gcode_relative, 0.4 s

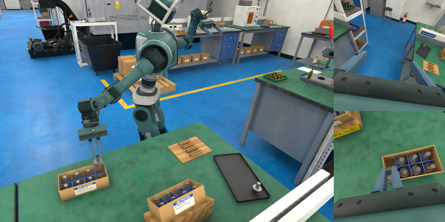R -115 -675 121, 30 -50 -81, -85 -53 1, 13. L 398 200 487, 68 -55 -48, -64 -76 -4, 110. Base. Camera 212 -1292 726, -7 86 -51, 99 10 4

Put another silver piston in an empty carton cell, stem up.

T1 G91 G1 X-1.6 Y-1.3 Z-12.7 A0.0 B0.0 C0.0 S0.0
